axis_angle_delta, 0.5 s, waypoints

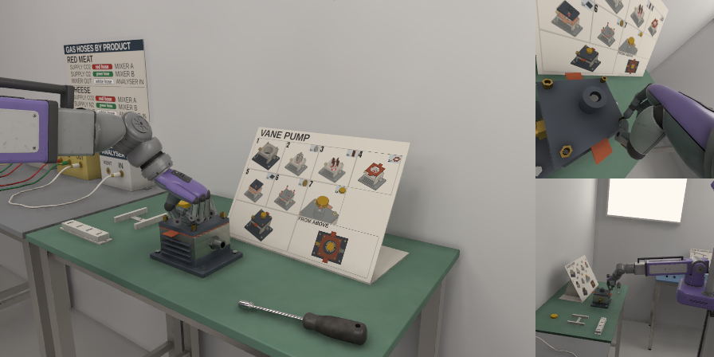R 651 59 916, 0 2 -100, 70 -72 -1, 0, tips 18 38 104, 19 56 103, 6 34 78, -8 30 70, -18 31 63. Base. Camera 194 -651 1235, 67 70 -25, 72 -69 -1

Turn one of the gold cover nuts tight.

position: -0.1 0.4 -0.4; rotation: 0.05 0.00 -1.00 71.2; thumb: 0.1 1.5 -1.1; index: 0.3 -1.4 -0.9; middle: 0.0 -0.1 -0.3; ring: 0.0 -0.1 -0.3; little: 0.1 0.0 -0.2
base: 0.0 0.0 0.0
